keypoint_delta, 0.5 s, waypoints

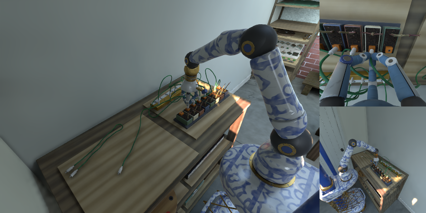R 137 587 759, -2 100 0, -96 -2 -27, 0, tips 0 -14 145, 5 2 147, -5 2 147. Base. Camera 1537, -2 63 78, 100 3 0

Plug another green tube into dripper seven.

R499504499509500502500501500t500509496i484492489m516492490 B500500500
